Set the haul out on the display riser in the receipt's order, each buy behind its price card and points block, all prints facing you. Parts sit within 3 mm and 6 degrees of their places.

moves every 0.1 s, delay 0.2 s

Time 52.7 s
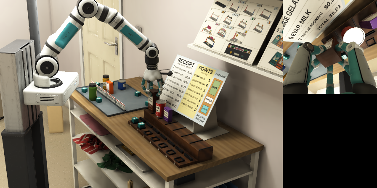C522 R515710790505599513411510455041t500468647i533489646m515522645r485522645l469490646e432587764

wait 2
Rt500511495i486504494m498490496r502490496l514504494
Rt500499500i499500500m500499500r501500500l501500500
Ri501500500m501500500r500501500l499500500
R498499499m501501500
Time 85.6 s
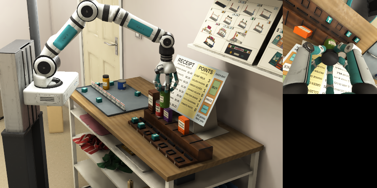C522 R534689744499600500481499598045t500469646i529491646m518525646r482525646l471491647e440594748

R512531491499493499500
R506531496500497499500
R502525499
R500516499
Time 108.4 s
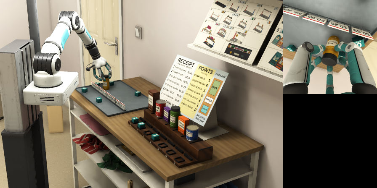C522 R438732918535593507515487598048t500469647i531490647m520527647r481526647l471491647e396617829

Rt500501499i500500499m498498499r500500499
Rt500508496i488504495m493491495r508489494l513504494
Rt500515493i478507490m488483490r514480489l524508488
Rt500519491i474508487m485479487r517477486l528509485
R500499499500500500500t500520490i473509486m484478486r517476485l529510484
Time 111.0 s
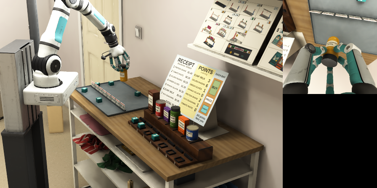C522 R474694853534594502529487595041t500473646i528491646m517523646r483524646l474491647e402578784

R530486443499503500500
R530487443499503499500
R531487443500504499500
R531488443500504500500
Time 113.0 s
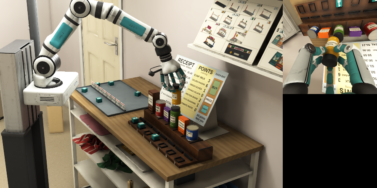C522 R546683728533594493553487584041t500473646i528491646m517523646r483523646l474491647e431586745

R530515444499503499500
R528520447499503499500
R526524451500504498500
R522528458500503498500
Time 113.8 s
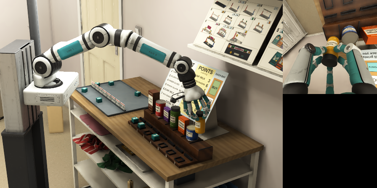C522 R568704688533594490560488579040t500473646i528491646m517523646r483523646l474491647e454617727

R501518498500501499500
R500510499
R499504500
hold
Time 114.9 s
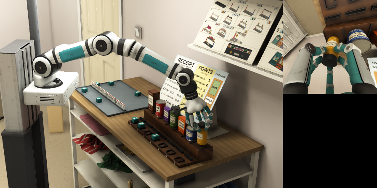C522 R569713686534593489561487578040t500473646i528491646m517523646r483523646l474491647e456623725

R498499500
hold
R499499500
R500501500500500503500
R500504500501499505500
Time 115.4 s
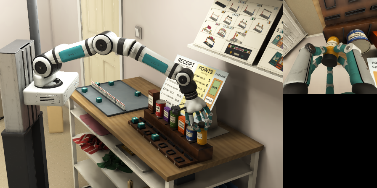C522 R569713686534593489561487578040t500473646i528491646m517523646r483523646l474491647e456623725

R500505500501499504500
R499506499
R499505500
R499503500
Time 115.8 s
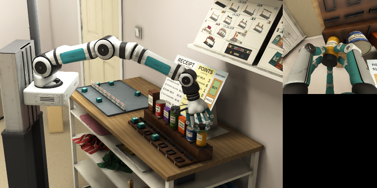C522 R569716686529595490561490579040t500473646i528491646m517523646r483523646l474491647e458629725

Rt500520489m485477486r514477487l527510485
hold
hold
Rt500510496i486504494m492488494r507488495l514505494
R499500500t500500501i499500500m499500500r500499500l501500500
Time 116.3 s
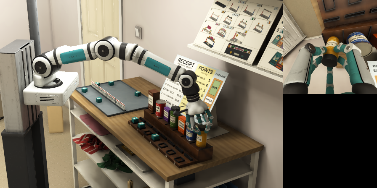C522 R569716686529595490561490579041t500473646i529491646m517523646r483524646l474491647e458629725

Rt500499500i501500500m500501500r500501500l499500500
R498500500
R498499500t500500499i500500499m500500499r500500499l500500499
R499497500t500499500i501500500m501500500
R499490501t500495500i504499500m503504500r497503500l496499500
R498481503500500500500t500492499i506498500m504506500r496505500l493498499
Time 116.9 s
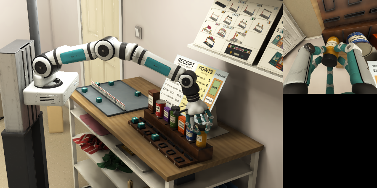C522 R569716686529595490561490579045t500471647i530490646m518525646r482525647l472491647e458629725

R496472507500499501500t500494499i504498500m503505500
R494468513t500497500i502499500m501502500r499502500l497499500
R491463522500497502500i499500500m499499500l499500500
R488461532499495503500m499499500
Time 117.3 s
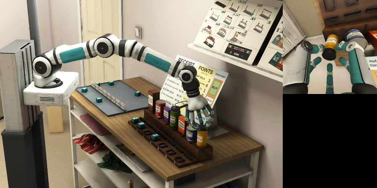C522 R569707688528595490560490579057t500464646i535489647m522530646r478530646l466489646e456622727

R485462541499494504500t500501500
R483466548500493505500
R482470552500493505500
R481474554500493505500
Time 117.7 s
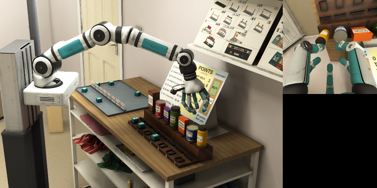C522 R563691704525596491555494584056t500464647i534489646m521529646r479529646l466489646e450607735

R480478555500492505500
R480481555500491505500
R480483555501492505500
R480485554501492505500
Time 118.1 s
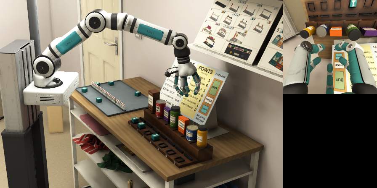C522 R555681728519598493545498589056t500464646i534489646m521529646r479529646l466489646e443596746

R482488550501492505500
R484491545501493504500
R486494539501495504500
R488495532501495503500
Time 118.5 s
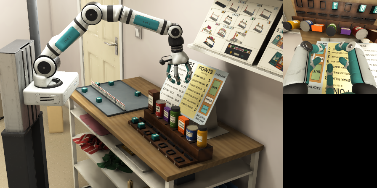C522 R547675751513599495534500594056t500464646i534489646m521529646r479529646l466489646e438591754

R490498525501496502500
R492500518501497502500
R495500510
hold
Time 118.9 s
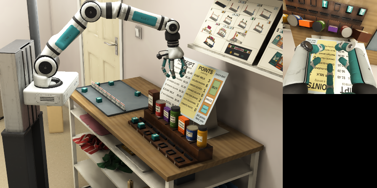C522 R542674765509599497527501596056t500464646i534489646m521529646r479529646l466489646e436590758

R499499499500500500500
hold
B500501501
B497505510
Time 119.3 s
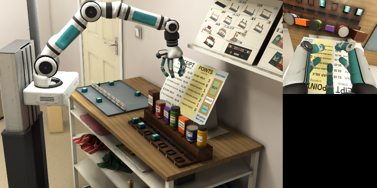C522 R541674767509600497526501596056t500464646i534489646m521529646r479529646l466489646e437590758

B493514525
B488524542
B485531554
B483534561
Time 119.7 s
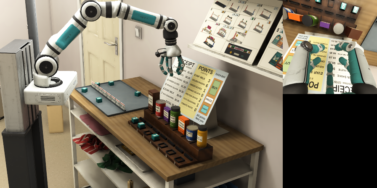C522 R538674785509600498519500598056t500464646i534489646m521529646r479529646l466489646e433590770

B482534562
R499499497 B483531557
B487525546
B492516530
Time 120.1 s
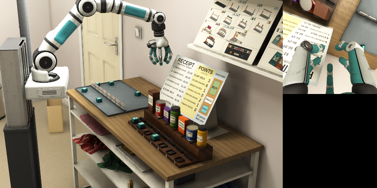C522 R522674833509600499501501600056t500464646i534489646m521529646r479529646l466489646e423590797

B497507514
B499507512
B498516525
B496527542
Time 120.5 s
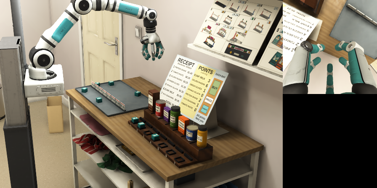C522 R516674847509600500495501600056t500464646i534489646m521529646r479529646l466489646e419590806

B495535554
B494539561
B494539562
B494535557
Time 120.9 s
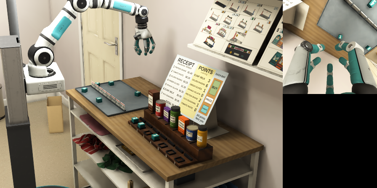C522 R497674886509600501479501598056t500464646i534489646m521529646r479529646l466489646e408590830

B496528546
B497519531
B499508514
hold
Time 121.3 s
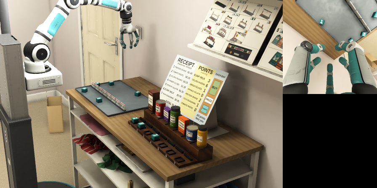C522 R475674917509600502466501594056t500464646i534489646m521529646r479529646l466489646e395590849

hold
hold
hold
hold
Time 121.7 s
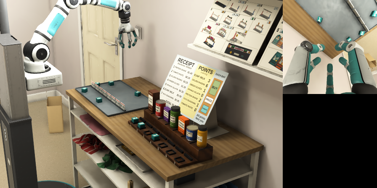C522 R476674917509600503465501594056t500464646i534489646m521529646r479529646l466489646e395590850

hold
hold
R494496502500499500500
R487495507500498501500
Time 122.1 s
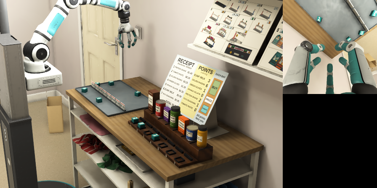C522 R475674918509600502465501594056t500464646i534489646m521529646r479529646l466489646e395590850

R479500513499497502500
R474508517499496502500
R470520521499495502500
R468530522499494503500
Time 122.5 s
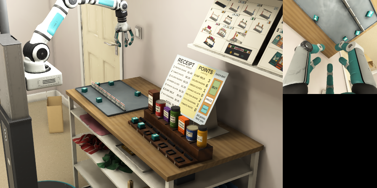C522 R467675924507600502461501592056t500464646i534489646m521529646r479529646l466489646e392590852

R468541521499494503500
R471550519500495503500
R476555515500496502500
R481557511500497502500
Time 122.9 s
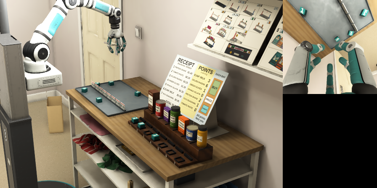C522 R453693933502600500453501588056t500464646i534489646m521529646r479529646l466489646e391594859

R486557508500498501500
R490555505501498501500
R493549503
R495543502
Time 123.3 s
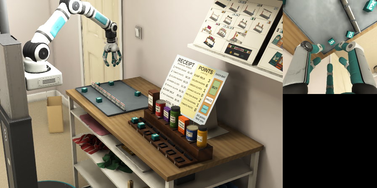C522 R447719938500600500450500586056t500464646i534489646m521529646r479529646l466489646e394604868

R497535500
R498528499
R499521499500499500500
R499514499
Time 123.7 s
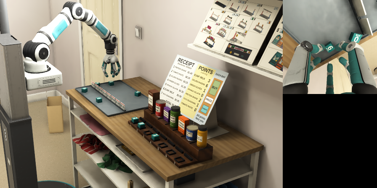C522 R445735939500600500449500586056t500464646i534489646m521529646r479529646l466489646e397612872

R500507499
hold
hold
hold
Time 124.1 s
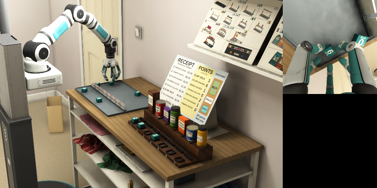C522 R445740939500600500449500586056t500464646i534489646m521529646r479529646l466489646e398614874

hold
hold
R500498498
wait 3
R500503499500501500500t500503500i497501500m498498500r502497500l503501500
R500508499500502500500t500505500i496501500m497496500r503496500l504501500
R499512499i496501500l504501500
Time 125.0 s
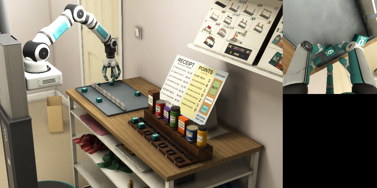C522 R445740939500600500449500586056t500465646i534489646m521529646r479529646l466489646e398615874

R499513499t500505500i496501500m498496500r503496500l504501500
R499510499501500499500t500505500i496501500m498496500r503496500l504501500
R500508499i496502500m498496500r503496500l504501500
Rt500505500i496502500m497496500r503496500l504502500
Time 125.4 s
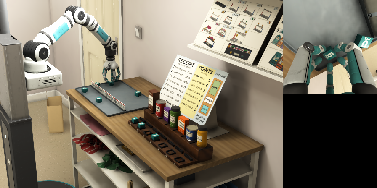C522 R445745939500600500450500587045t500470646i530490646m518525646r482525646l470490646e399618875

Rt500505500i496502500m497496500r503496500l504502500
Ri495501500m497496500r503496500l504502500
Rt500505500i495501500m497496500r503496500l505501500
Rt500499500i495501500m499500500r500499500l505501500
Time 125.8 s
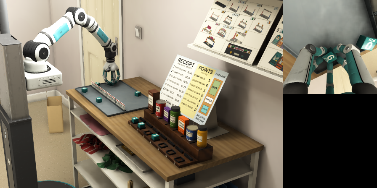C522 R445747939500600500450500587034t500476647i525492647m515521647r485521647l475492647e399618875

Rt500499500i498501500l505501500
Ri500500499m501500499r499500499l505502500
Rt500505498i496501498m497495498r503495498l503501498
Rt500508497i491503496m494491496r506491496l507502496
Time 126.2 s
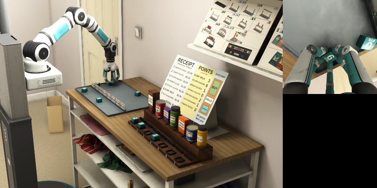C522 R445747939500600500450500587034t500475647i522493647m514521647r486520647l479493647e399618875

R499498498500501500500t500508497i489503496r507491496l508502495
R501490493500503500500r505492496
R503480487500505500500m498493497r502493497l508503496
R507473474500511500500m500493497r500493497
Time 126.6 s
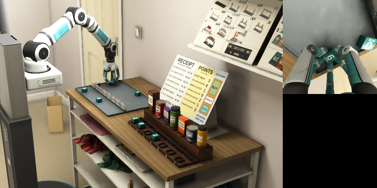C522 R445746939500600500451500587028t500477647i521493647m511519646r489518646l480493646e399617875

R511471461500517500500
R516470447500524500500
R519470437500529501500t500509496i489503495m500491497r500491497l509501496
R520472431500531501500t500510495i488503494m499490496r501490496l510501495
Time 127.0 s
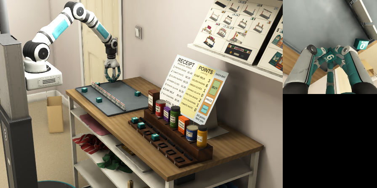C522 R450735926501600500470500595028t500477647i521493647m511518646r489518646l480494646e399604864

R521475429500532500500t500511495i487504493m498489496r501489496l512502494
R522477429499533500500m499489496
R522479428499533501500
R522481427499533501500
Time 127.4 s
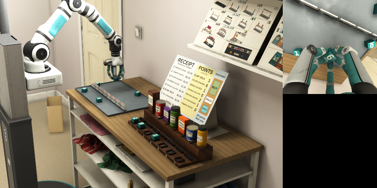C522 R459724896501600501518499598027t500477647i521493647m511518646r489517646l480494646e399591846

R522482427499533500500
R522484427499533500500
R522486426499534500500i487503493m501489496r500490496
R522488426499534500500
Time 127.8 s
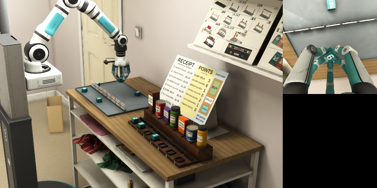C522 R469715864500600501563499577027t500477647i521493647m511518646r489517646l480494646e399585831

R522489426499534500500
R523491425499534500500
R523492425499534500500r499489497l511502495
R522495426499534500500
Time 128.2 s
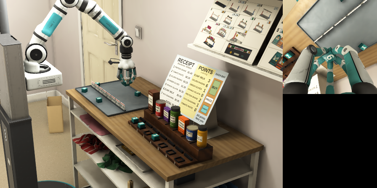C522 R479711832500600501594500535027t500477647i521493646m511518646r489517646l480494646e401584817

R522497426499534500500i486504493m502490497
R523500426499534500500
R523503426499534500500
R522507426499534500500
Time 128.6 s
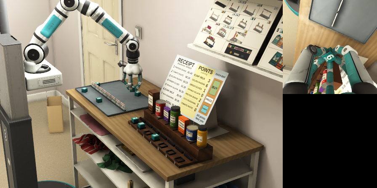C522 R489709800500600501599500484027t500477647i521493646m511518646r488517646l480494646e407589805

R521511427499533499500
R521518430499532499500
R520525434499531500500
R517533444499526500500r499490496l512501495
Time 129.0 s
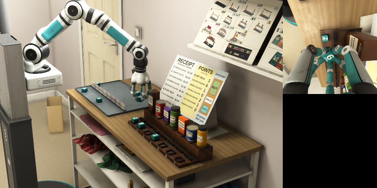C522 R500713767500600501578501437027t500477647i521493646m511518646r488517646l480494646e417601790

R513539456499520499500
R508539471499514499500
R504536484499508499500
R502528493499504499500
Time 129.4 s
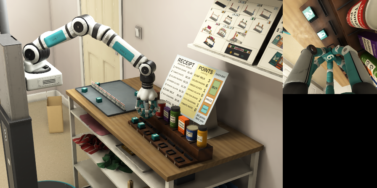C522 R507728744499600501550501413027t500476647i521493646m511518646r488517646l480493646e425620779

R501520498i488502494m502492498r499492497l510500496
R500510501t500510495i489502495m502493498r499494498l509500496
Rt500509496i490501495m502494498l508500496
hold
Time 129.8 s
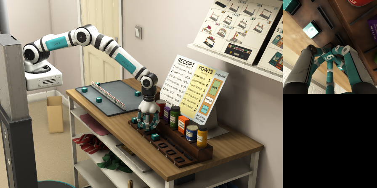C522 R508740741499600500545500411028t500476647i521493646m511518646r488517646l480493647e427627777

hold
hold
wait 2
R498498502
hold
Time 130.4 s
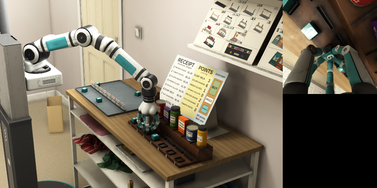C522 R508740741500600500545500411028t500476647i521493646m511518646r488517646l480493646e427626777

hold
R499499500
hold
R499499500501500500500
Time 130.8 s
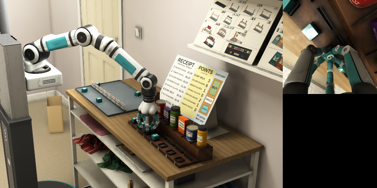C522 R508740742500600500545500411028t500476647i521493646m511518646r488517646l480493646e427626777

R499500500502499501500
R499501500502498501500
R498503501
R499504500
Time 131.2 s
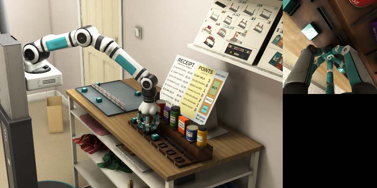C522 R508740741499600502546502411028t500476647i521493646m511518646r488517646l480493646e428628777

R499504500
R499505500
R499505501
R499505501t500510495i489502495m502493498r499492497l510501496
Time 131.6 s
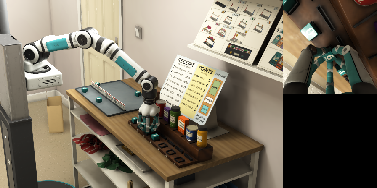C522 R508743741498600502547503412028t500476647i521493646m511518646r488517646l479493646e428629776

Rt500509496m502494499r499494498l508501497
hold
Rt500511495i488502494m502492498r499492497l510501495
Rt500512494i487503493m501491497r500491496l512501494
